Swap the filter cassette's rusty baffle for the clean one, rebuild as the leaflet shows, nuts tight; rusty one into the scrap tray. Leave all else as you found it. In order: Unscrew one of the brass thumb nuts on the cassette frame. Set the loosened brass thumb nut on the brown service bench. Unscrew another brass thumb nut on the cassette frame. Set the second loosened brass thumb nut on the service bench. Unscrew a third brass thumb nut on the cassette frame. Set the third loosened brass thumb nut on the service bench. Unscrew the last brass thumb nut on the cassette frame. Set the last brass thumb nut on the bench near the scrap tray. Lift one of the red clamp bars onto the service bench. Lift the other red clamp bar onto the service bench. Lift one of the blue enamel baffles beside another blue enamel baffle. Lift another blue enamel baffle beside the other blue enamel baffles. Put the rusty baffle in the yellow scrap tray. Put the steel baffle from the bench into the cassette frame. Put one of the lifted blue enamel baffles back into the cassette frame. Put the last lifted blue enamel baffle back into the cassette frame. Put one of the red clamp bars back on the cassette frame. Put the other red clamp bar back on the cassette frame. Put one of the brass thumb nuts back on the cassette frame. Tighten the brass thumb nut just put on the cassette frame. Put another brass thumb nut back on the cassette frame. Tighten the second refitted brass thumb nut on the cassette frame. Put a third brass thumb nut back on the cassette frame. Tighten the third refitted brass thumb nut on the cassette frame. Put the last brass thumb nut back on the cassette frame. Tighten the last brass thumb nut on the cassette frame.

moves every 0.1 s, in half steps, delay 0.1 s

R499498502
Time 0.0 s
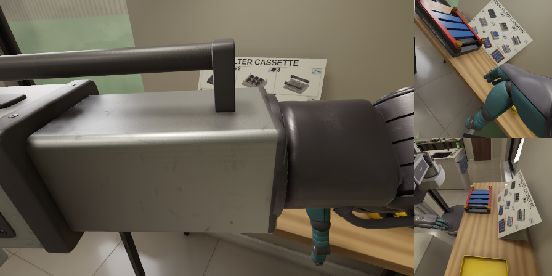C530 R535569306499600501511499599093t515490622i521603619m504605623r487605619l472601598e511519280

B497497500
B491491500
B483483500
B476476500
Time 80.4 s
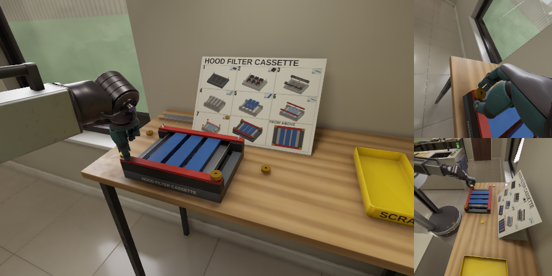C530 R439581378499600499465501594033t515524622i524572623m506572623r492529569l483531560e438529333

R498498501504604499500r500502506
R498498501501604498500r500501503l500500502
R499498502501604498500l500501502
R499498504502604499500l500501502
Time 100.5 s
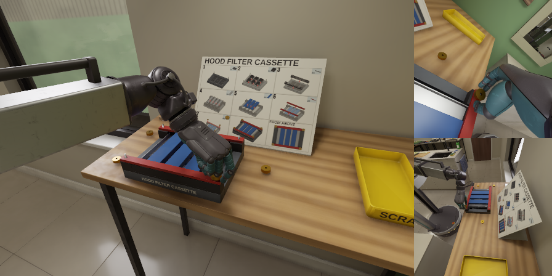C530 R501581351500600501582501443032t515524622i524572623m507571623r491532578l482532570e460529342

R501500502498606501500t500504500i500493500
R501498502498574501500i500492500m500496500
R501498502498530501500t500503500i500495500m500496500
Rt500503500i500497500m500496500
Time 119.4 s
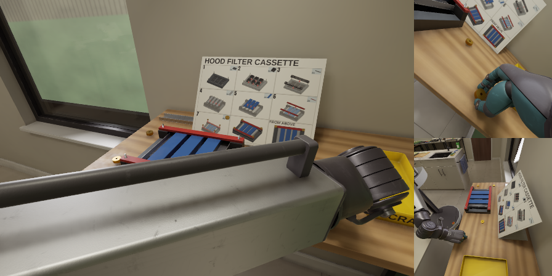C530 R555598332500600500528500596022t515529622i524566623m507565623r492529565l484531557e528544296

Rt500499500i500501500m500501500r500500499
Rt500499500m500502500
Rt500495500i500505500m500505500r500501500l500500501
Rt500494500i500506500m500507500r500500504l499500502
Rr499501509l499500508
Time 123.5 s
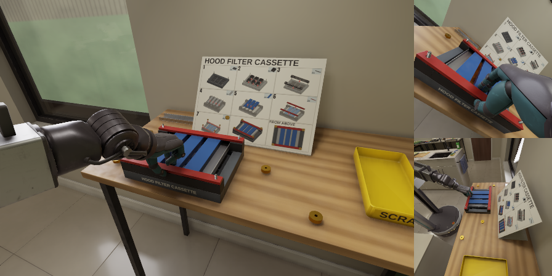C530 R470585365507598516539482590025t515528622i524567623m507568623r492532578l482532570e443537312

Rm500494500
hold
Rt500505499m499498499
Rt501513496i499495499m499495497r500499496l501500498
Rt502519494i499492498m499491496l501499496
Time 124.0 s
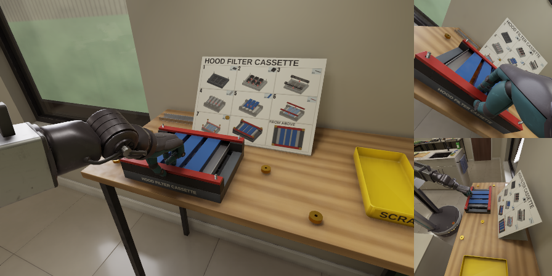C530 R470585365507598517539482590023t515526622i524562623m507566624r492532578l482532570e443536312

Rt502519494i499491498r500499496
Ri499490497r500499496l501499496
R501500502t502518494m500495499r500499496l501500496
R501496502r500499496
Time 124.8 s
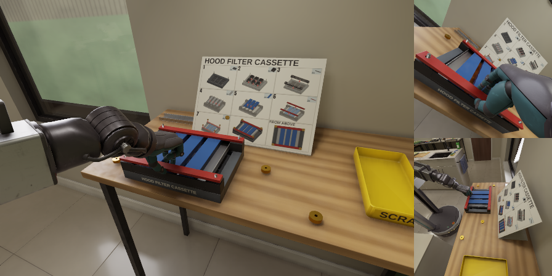C530 R470583365507598516539483591018t515530622i524562623m506563622r492529570l483531561e442535312

hold
Ri498490497r500500496l500500498
hold
R501496502
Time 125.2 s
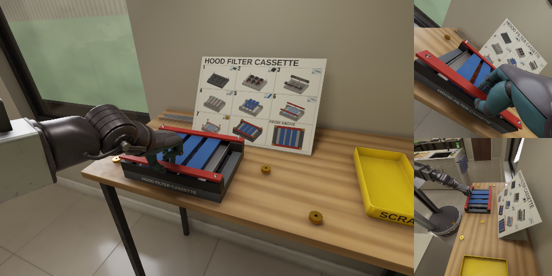C530 R470583365507598516539483591018t515530622i524562622m506563622r492529566l483531557e443535312

R501490502500502500500m500496498r500500497
R501482502
R499474502
R499468502
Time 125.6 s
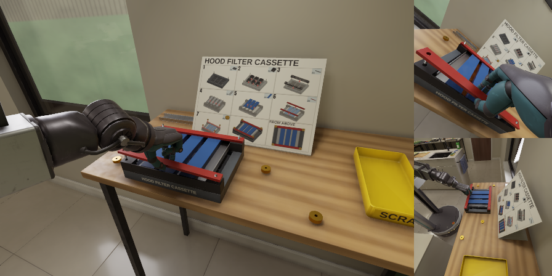C530 R470580365507598516540483590018t515530622i524562622m507563622r492529564l483531556e442533312

R501466502
R499480502
hold
R497498503
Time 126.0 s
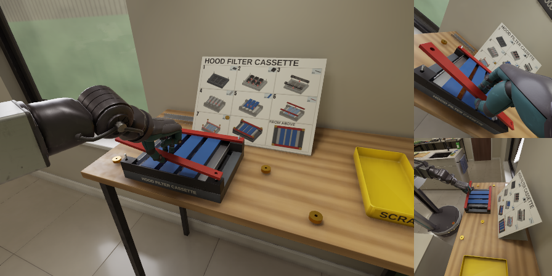C530 R470575365507598516540483590018t514530622i524562622m507563622r492529564l483531556e442528312

hold
R497500503
R497508503
R494516502
R494520502499498498500
R495518503
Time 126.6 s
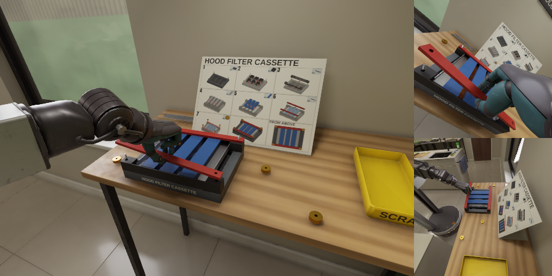C530 R470576365507598516540483590018t514530622i524562622m507563622r492529564l483531556e442529312

R495512503
R497504503
Ri498489497m500497499
hold
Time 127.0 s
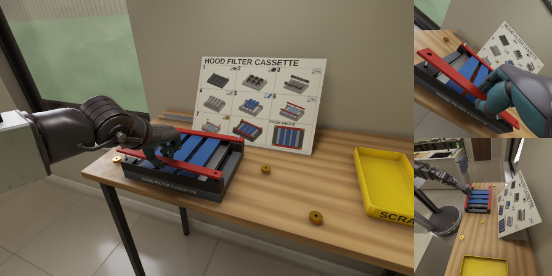C530 R469579365508598516539482590018t514530622i524562622m507563622r492529564l483531556e441531312

hold
R497504503
R497506505
hold
hold
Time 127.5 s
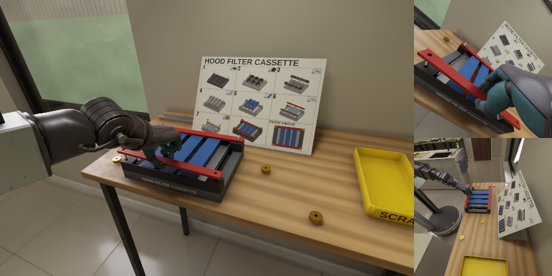C530 R469580365508598516539482590018t514530622i524562623m507563622r492529564l483531556e441532313

Rt505518494
hold
R499502502
R497508503
R496512501
R496508501
R497504503
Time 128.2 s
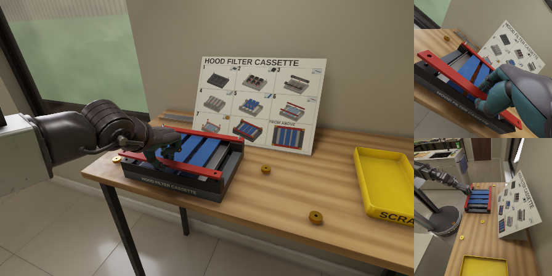C530 R469581365508598516539482590018t514530622i524562623m507563622r492529564l483531556e441533313

hold
hold
R497508503
R497514503
R497516503
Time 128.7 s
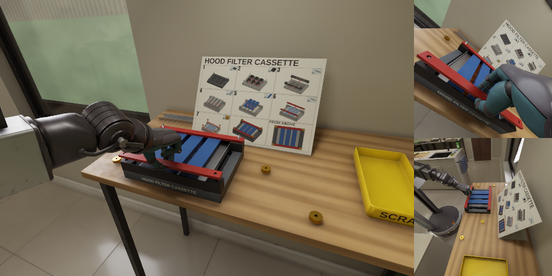C530 R469582365508598516539482590018t514530622i524562623m507563622r492529564l483531556e441534313

R499516502t504513496i499491498m499498500r500500499
Rt501504499i499497499m500499500
Rt500499500i499500500m500500499r499500500
Ri500500499m500500499r499500500
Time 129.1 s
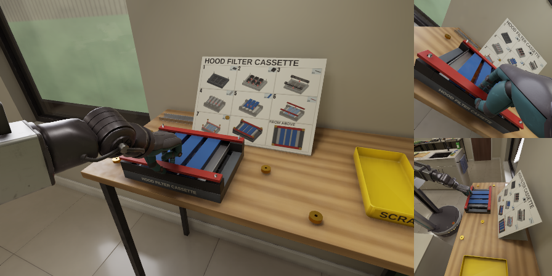C530 R469584365508598516539482590018t514531621i524563623m506564622r492529564l483531556e442536313

Rt500499500i500501500m500501500r500500499
R499496502t500499500r500500499
R499488502t500497500i500503500m500503500
R501482502t501494500i500506500m500505500r500500503l500499504
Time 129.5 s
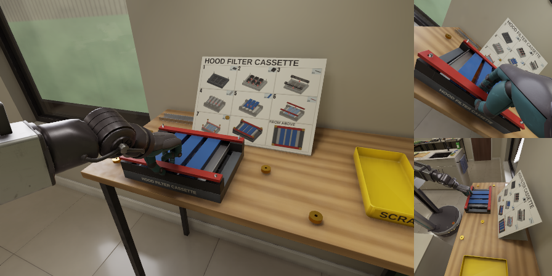C530 R469584365508598516539482590022t514528622i523564623m507565622r492528564l483531556e441536313

R501482502t501496500m500505500r500499505l499500505
R501490502i500505500r499501509l500500509
Rm500502500r499501506l500500505
Rl500501508
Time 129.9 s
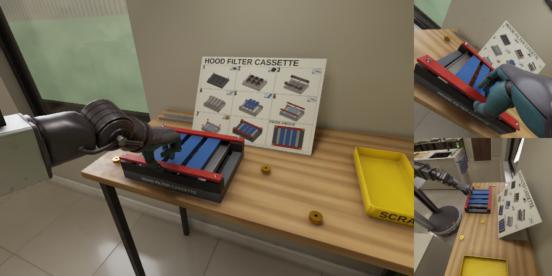C530 R469581365508598516539482590032t515523622i523570623m507570622r492528569l482531561e441533313

Rr500501503
R501502502t500502500r500502505l500502506
R502510499495498503500t500506500i500497500m500496500
R505518497491498506500t500509500i500493500m500493500
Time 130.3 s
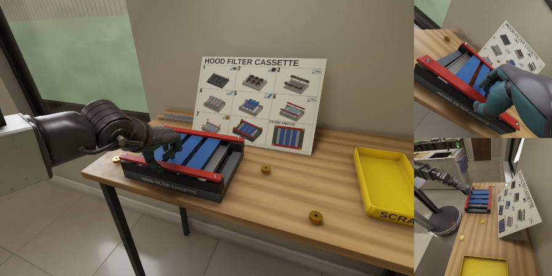C530 R469581365508598516539482590033t515524622i523571623m507571622r492530576l482532568e441533313

R504514499493500504500t500504500i500490500m500491501
Rt500503500i500497500m500497500
Rt500498500i500498500m500502500
Rt501507498m499499499r500500498l501500500
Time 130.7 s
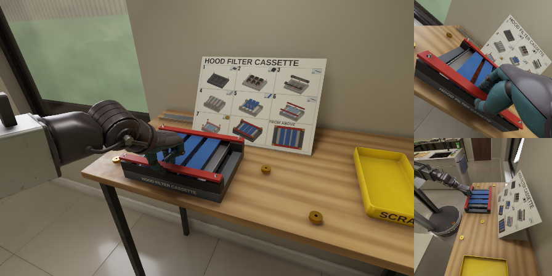C530 R469583365505599511539488591020t515529622i524564623m507564623r491531579l482532570e443534314

Rt502513496i499494499m499494498r500499496l501499497
Rt502518494i499491498m499490497l501499496
Rr500499496l502499496
Ri499491498m500491497r500499496l502499496
